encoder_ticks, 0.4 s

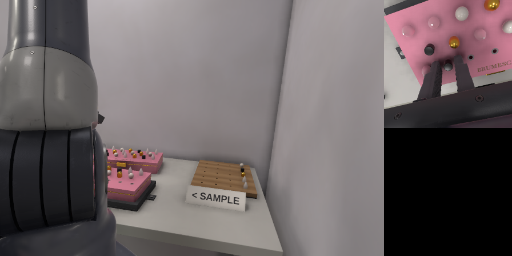R joints -58 27 107 0 46 35, 249 307 924, 0 1 -100, 40 -92 -1, 21. Torso joints 507. Base. Camera -51 -260 1174, 83 52 -19, 54 -84 6
1386,2350,3269,2050,2566,2441,21,507,0,0,2048

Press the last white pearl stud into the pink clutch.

1415,2305,3251,2050,2629,2411,21,507,0,0,2048
